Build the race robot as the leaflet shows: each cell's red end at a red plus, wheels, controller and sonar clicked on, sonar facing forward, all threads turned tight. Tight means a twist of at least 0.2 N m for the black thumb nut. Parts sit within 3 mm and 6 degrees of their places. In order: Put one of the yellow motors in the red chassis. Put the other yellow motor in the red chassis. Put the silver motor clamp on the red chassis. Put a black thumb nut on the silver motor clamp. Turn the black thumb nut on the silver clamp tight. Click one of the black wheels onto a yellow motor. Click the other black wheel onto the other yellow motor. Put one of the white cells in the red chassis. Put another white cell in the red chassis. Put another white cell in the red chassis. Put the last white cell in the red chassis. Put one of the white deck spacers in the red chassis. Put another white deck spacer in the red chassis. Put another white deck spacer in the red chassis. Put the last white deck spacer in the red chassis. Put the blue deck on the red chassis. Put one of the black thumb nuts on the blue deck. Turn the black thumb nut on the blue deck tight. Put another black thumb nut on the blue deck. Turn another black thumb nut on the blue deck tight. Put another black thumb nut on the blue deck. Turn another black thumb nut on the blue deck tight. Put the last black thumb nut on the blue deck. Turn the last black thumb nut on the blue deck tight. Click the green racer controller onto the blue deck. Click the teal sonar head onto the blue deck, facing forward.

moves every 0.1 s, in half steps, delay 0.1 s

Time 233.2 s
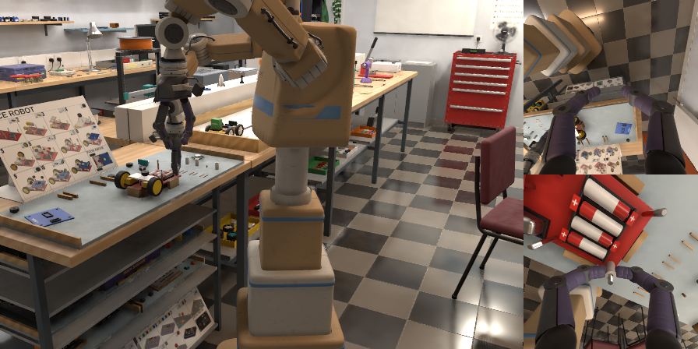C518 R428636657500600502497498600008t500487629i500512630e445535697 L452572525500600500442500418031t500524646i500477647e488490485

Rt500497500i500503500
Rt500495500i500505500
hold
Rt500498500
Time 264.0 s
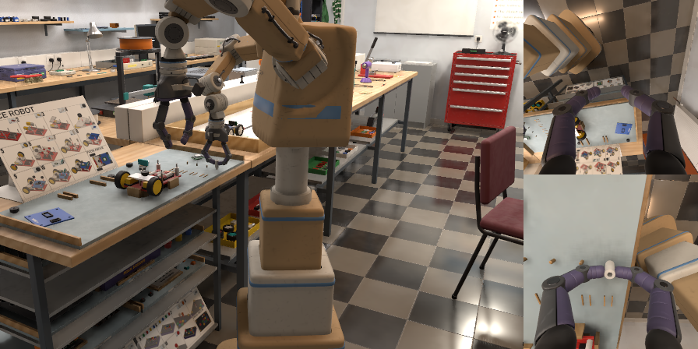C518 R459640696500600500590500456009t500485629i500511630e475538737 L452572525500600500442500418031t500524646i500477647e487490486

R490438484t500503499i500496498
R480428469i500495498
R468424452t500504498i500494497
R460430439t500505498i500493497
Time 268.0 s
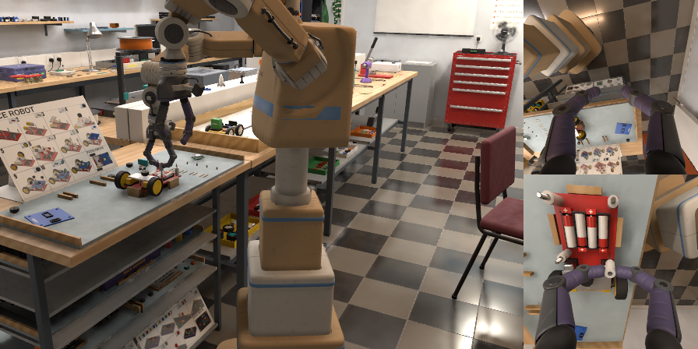C518 R419626638503600499590497456009t500486630i500512631e442530680 L452572525500600500442500418031t500524646i500477647e488490486

hold
R501510503
R501524503
R504532502
R504530502
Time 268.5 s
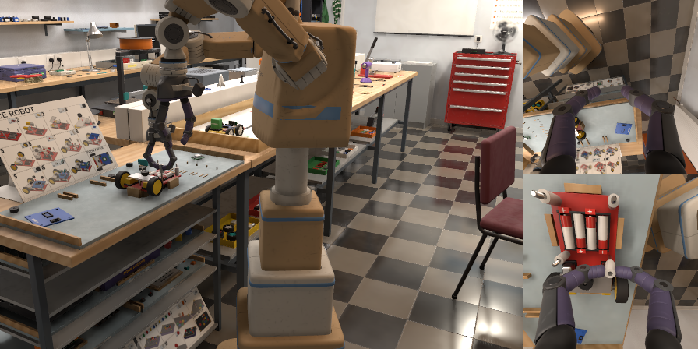C518 R419628638503600499590497456009t500486630i500512631e442532679 L452572525500600500442500418031t500524646i500477647e488490486

R504528502
R503524504
R503514504
hold
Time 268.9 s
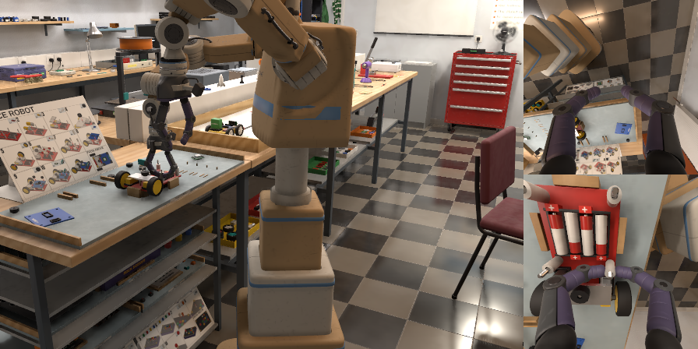C518 R419635638503600499590497456009t500486630i500512631e442536678 L452572525500600500442500418031t500524646i500477647e488490486

hold
R504498502
Rt500502499i500497499
Rt500501500i500499500
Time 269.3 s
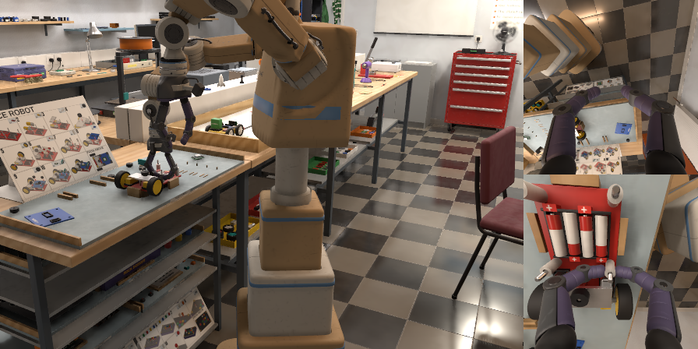C518 R419635638502600499590498456010t500486630i500512631e442537678 L452572525500600500442500418031t500524646i500477647e488490486

Rt500499500i500501500
Rt500497500i500503500
Rt500495500i500505500
Rt500494499i500506499
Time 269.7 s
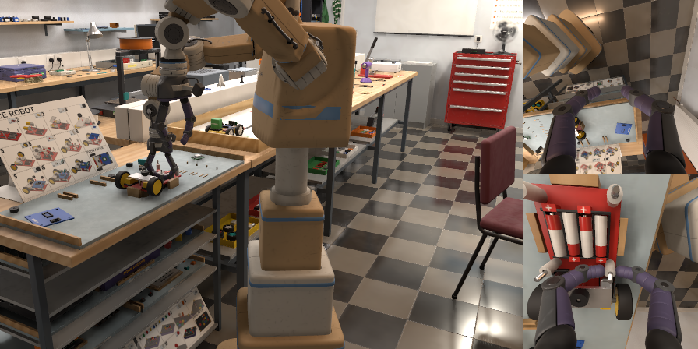C518 R419635638502600499590498456014t500484630i500514631e442537678 L452572525500600500442500418031t500524646i500477647e488490486

Rt500498500
Ri500502500
R502496501
R502484501
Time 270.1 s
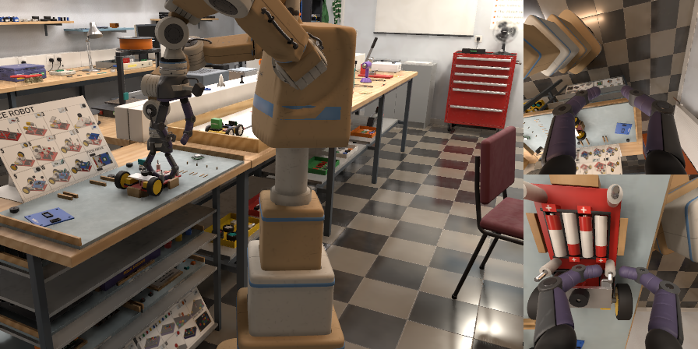C518 R419635638502600499590498456022t500481630i500519631e442537678 L452572525500600500442500418031t500524646i500477647e488490486

R501468503
R500450509
R498438517
R492440537e500456530
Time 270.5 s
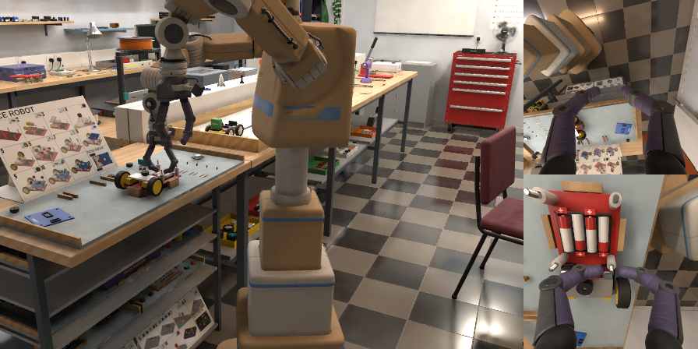C518 R418628639502600499590498456021t500481630i500519631e442533679 L452572525500600500442500418031t500524646i500477647e488490486

R487452552e501462537
R487464552
R491476538
R497486523
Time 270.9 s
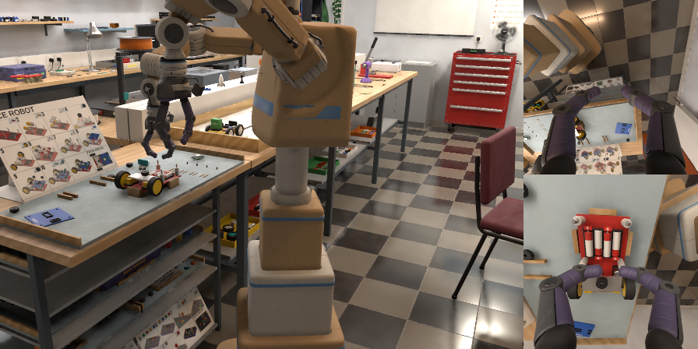C518 R416620648502600499590498456021t500481630i500519631e443526687 L452572525500600500442500418031t500524646i500477647e488490486

hold
hold
hold
hold
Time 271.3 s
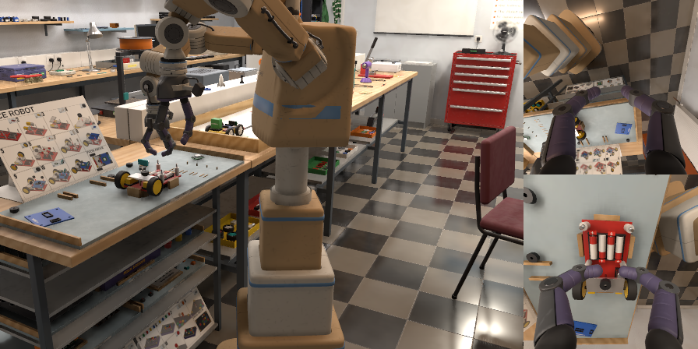C518 R415619650502600499590497456021t500481630i500519631e443525689 L452572525500600500442500418031t500524646i500477647e488490486

hold
B504505510
B510515527
R500496496 B516525545
B521532558
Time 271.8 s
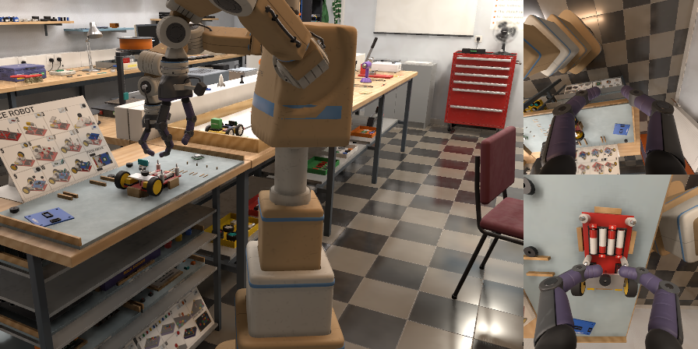C518 R413619645502600499591497458021t500481630i500519631e439525683 L453572522500600500445499417031t500524646i500477647e490490482

B522534563
B522534562
B518528552
B513519535
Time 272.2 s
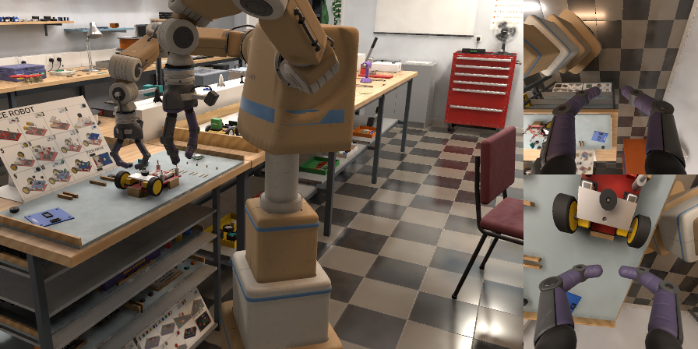C518 R400619610503600500597497474021t500481630i500519631e420525654 L461572495500600500460500408031t500524646i500477647e504490464

B507509518
B508506515
B515509526
B524514541
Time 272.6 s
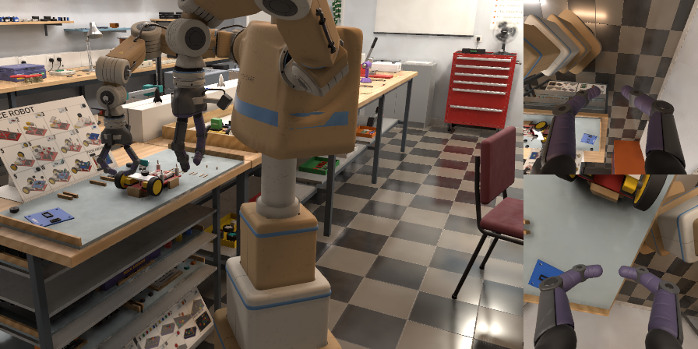C518 R397618596502600500598498482021t500481630i500519631e412525641 L466572486499600500467500406031t500524646i500477647e511490457

B530518553
B534521560
B534521560
B529518551
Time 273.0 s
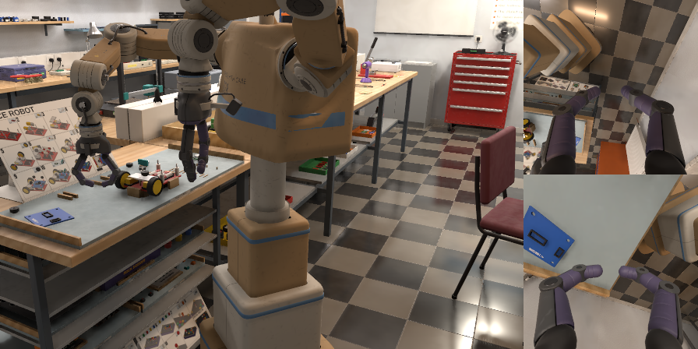C518 R387619568503600500600497496021t500481630i500519631e397525614 L471572469500600500480500402031t500524646i500477647e520490447

B522513539
B512507521
hold
hold
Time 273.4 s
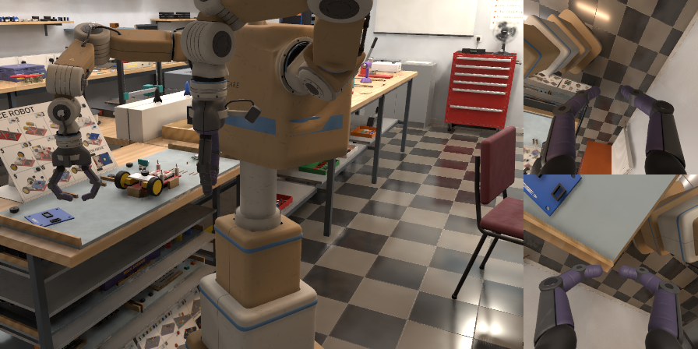C518 R384619545502600501600498507021t500481630i500519631e388524594 L478572456500600500491500400031t500524646i500477647e529490441

hold
hold
R489502508500522500500t500498500i500502500
R479506523502546501500t500496500i500504500
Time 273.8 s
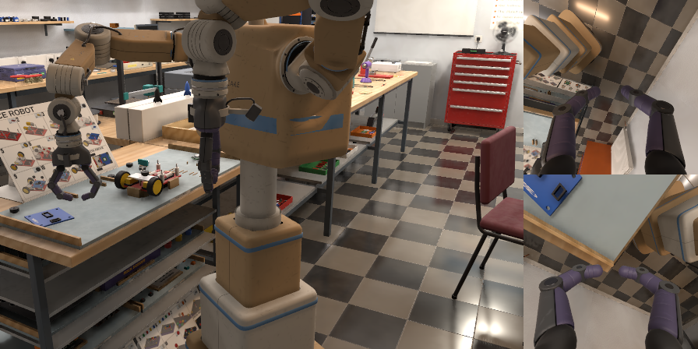C518 R384618546502600501600498507021t500481630i500519631e388525593 L478572457500600500491500400031t500524646i500477647e529490441

R471510534502564501500 L502496505
R468510535502568501500
R466510534501570503500
R466510534501570503500
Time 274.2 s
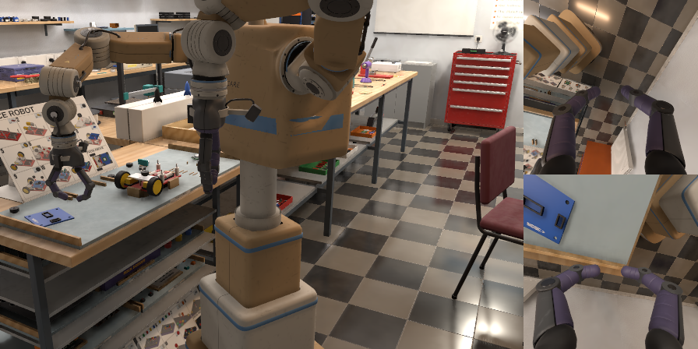C518 R378620551502600501595498468029t500477630i500522631e386528598 L478572457500600500491500400031t500524646i500477647e529490441

R466510534502570501500
R466510534502570501500
R467510533499572502500e496510521
R468512535499572502500e494502515
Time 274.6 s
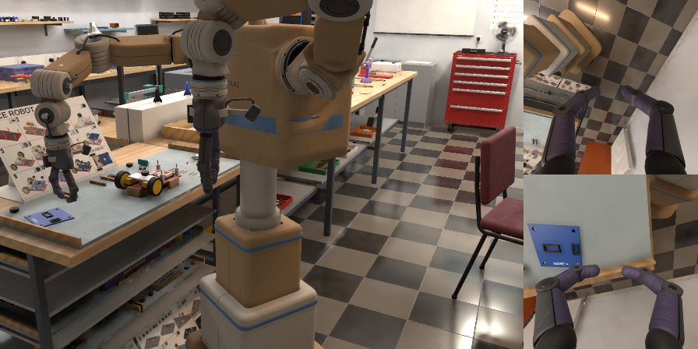C518 R371623557502600501568499426029t500477630i500523631e385532603 L478572457500600500491500400031t500524646i500477647e529490441

R466510534501572503500
R467510533502570501500
R466510534502572501500
R466510534499572502500
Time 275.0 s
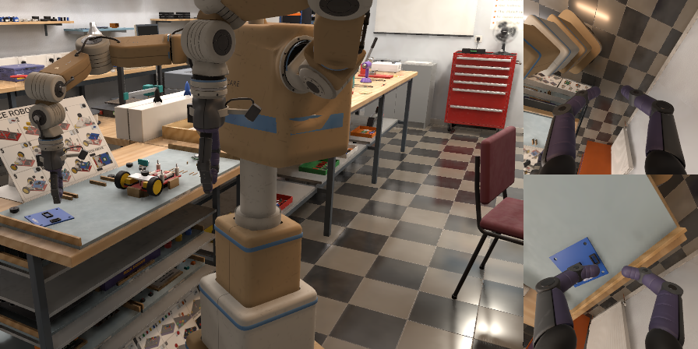C518 R364626564501600501523500403029t500477630i500523631e384533607 L478572457500600500491500400031t500524646i500477647e529490441

R466510534499572502500
R466510534499572502500
R466510534501570503500
R470510532502568501500
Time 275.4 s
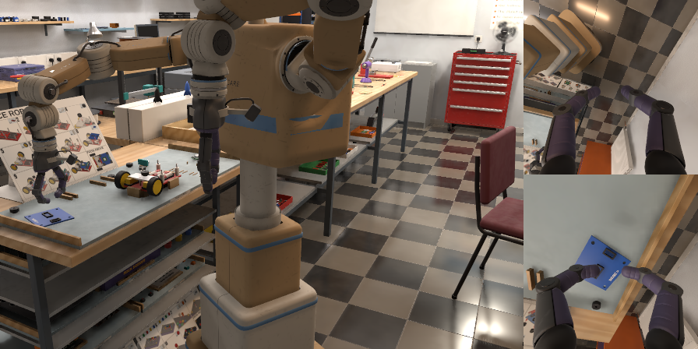C518 R356628570501600500472500404029t500477630i500523631e384537610 L478572457500600500491500400031t500524646i500477647e529490441

R475508527500562500500
R479506523499550502500
R487502516501528503500
hold
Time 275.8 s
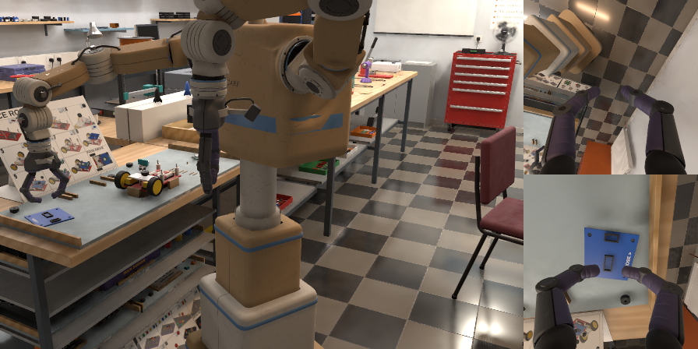C518 R350631576501600500434500425029t500477630i500523631e384540611 L478572457500600500491500400031t500524646i500477647e529490441

R504498502500502500500
hold
hold
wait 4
R503518504
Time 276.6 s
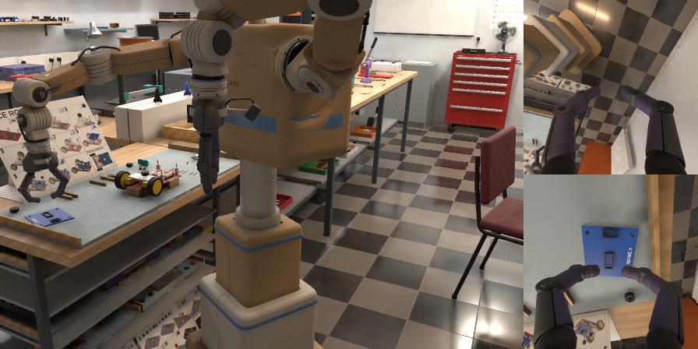C518 R349631577500600500430500428029t500477630i500523631e384540611 L478572457500600500491500400031t500524646i500477647e529490441

R504538505499500502500
R504544505
R503536506
R503528504
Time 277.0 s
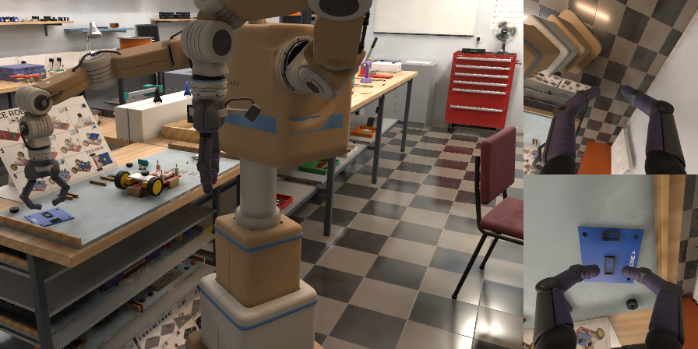C518 R349638577500600500430500428029t500477630i500523631e385544610 L478572457500600500491500400031t500524646i500477647e529490441

R504520502
R504518502
R505516503
R504508502
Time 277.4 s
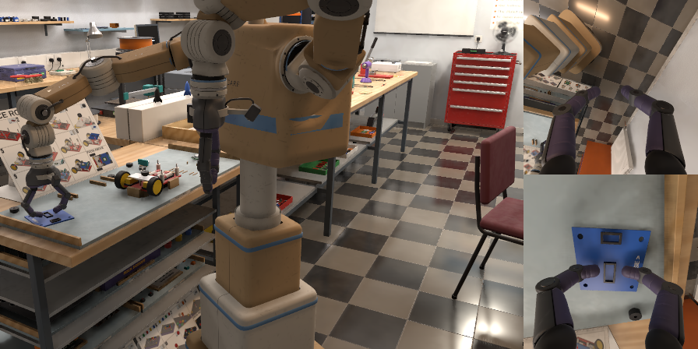C518 R349643577500600500430500428029t500477630i500523631e386547608 L478572457500600500491500400031t500524646i500477647e529490441

hold
R504500502
hold
Rt500507500i500495500
hold
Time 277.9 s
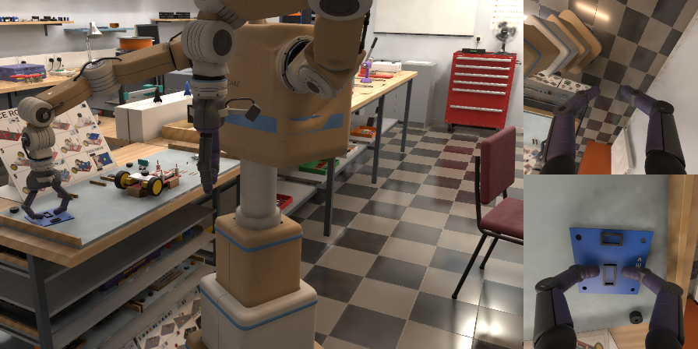C518 R349644577500600500430500428029t500477630i500522630e387548607 L478572457500600500491500400031t500524646i500477647e529490441

hold
Rt500499500i500495500
Rt500496500
Ri500496501
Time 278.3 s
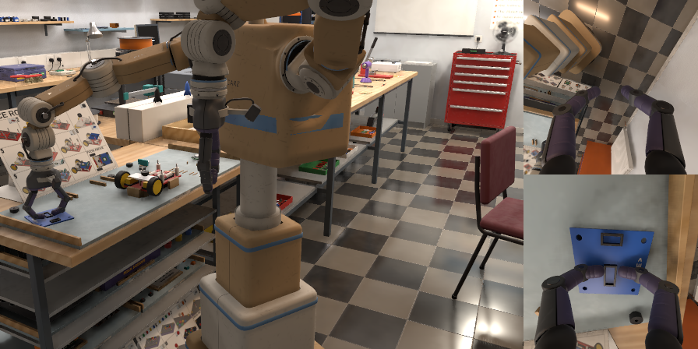C518 R349644577500600500430500428017t500483629i500517630e387548607 L478572457500600500491500400031t500524646i500477647e529490441

Ri500496501
Rt500499501i500496501
Rt500501501i500500501
Rt500504499i500497498
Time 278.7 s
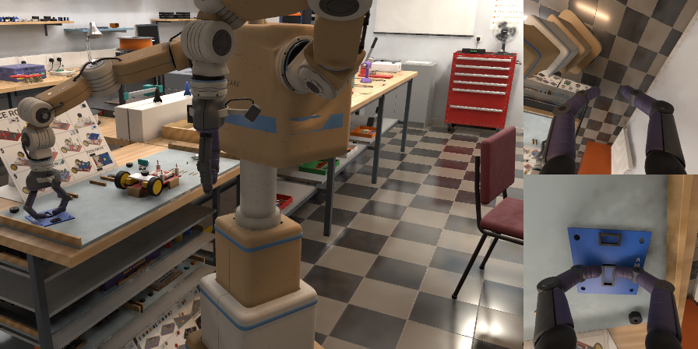C518 R349644577500600500430499428017t500479629i500512630e387548607 L478572457500600500491500400031t500524646i500477647e529490441

R504498505t500505499i500496498
R504488505t500505499
R504476502
R504462502i500495498
R507452504t500504498i500493497e489466517
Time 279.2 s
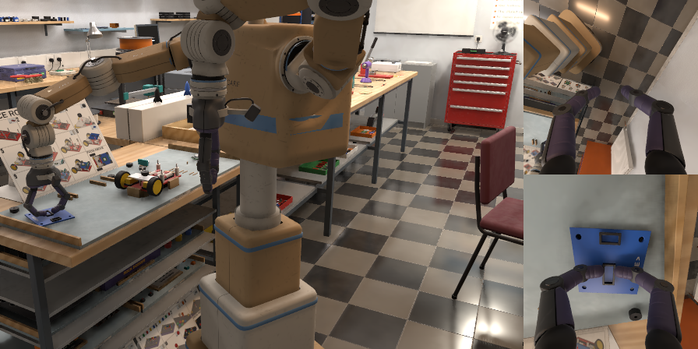C518 R349642577500600500430500428013t500483630i500512630e386547608 L478572457500600500491500400031t500524646i500477647e529490441

R522440509
R539428516t500506497i500492496
R554424521i500491495e492446563
R561426525e496432556
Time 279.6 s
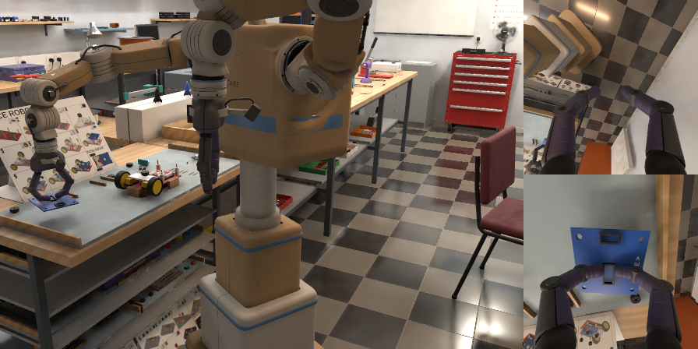C518 R354630579499600500430499428013t500483630i500512631e384540617 L478572457500600500491500400031t500524646i500477647e529490441

R556440522t500507496i500489494e501442541
R541454517e501460525
R522474509t500509495i500487493e501476507
hold
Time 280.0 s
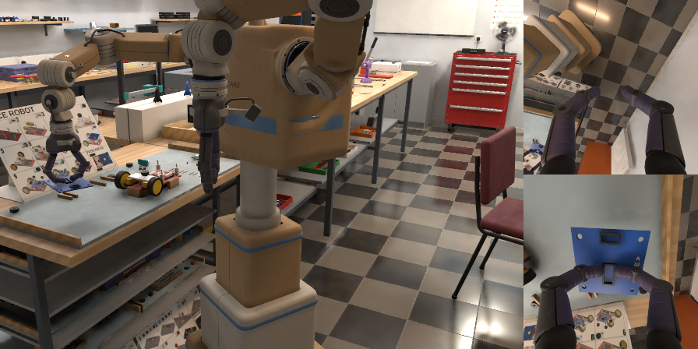C518 R364619583499600500430499428013t500483630i500512631e384528628 L478572457500600500491500400031t500524646i500477647e529490441

hold
hold
hold
hold
R505496498
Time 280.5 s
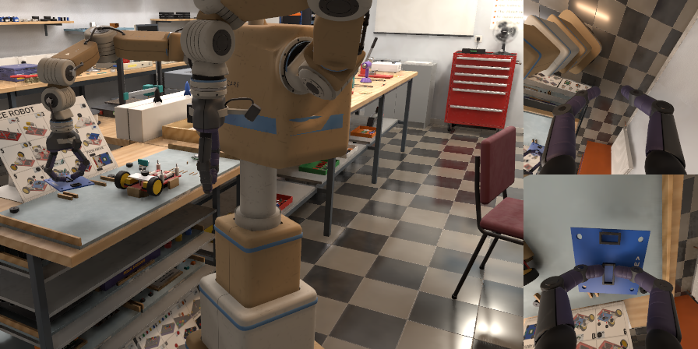C518 R364618583500600500430500428013t500483630i500512631e384527628 L478572457500600500491500400031t500524646i500477647e529490441

R505496496
hold
hold
hold
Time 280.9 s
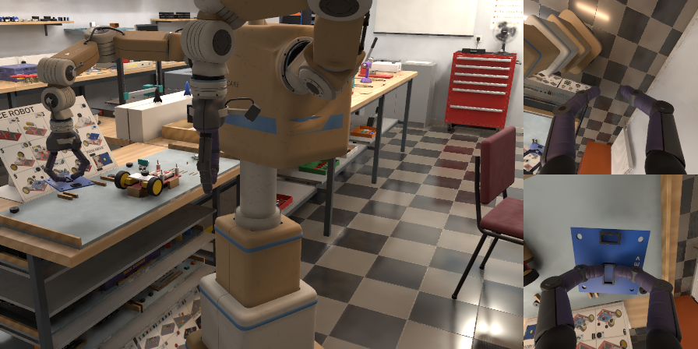C518 R364618583500600500430500428013t500483630i500512631e384527628 L478572457500600500491500400031t500524646i500477647e529490441

hold
B500500492
B500501478
B499502463
B499502450
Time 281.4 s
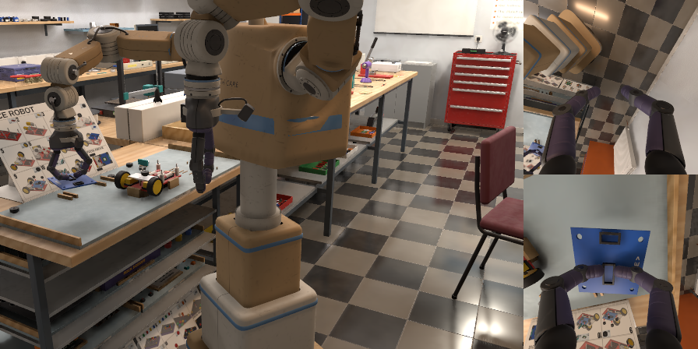C518 R365618588500600500428500431013t500483630i500512631e385527631 L474572458500600500487500401031t500524646i500477647e526490440

B498502438
B498502429
B498503423
B498503423
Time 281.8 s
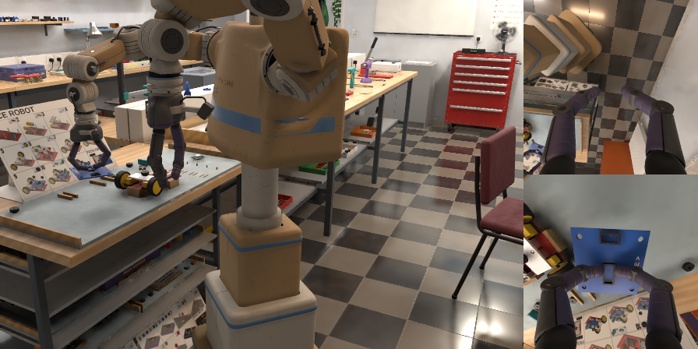C518 R373618611500600500416500445013t500483630i500512631e399527648 L457572463500600500470500405031t500524646i500477647e506490437

B498503423
B498502429
B499502437
B499502448
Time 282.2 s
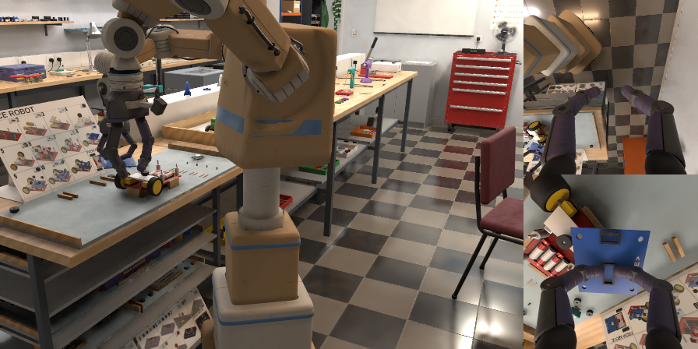C518 R386618636500600500407500464013t500483630i500512631e421527667 L438572474500600500451500413031t500524646i500477647e480490438

B499502461
B499501477
R504496497
hold
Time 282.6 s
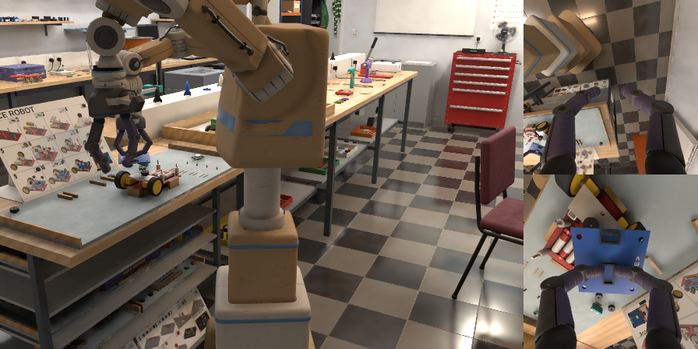C518 R395618646500600500404500473013t500483630i500512631e434527675 L430572480500600500442500418031t500524646i500477647e466490441

hold
hold
hold
R507498499500478500500
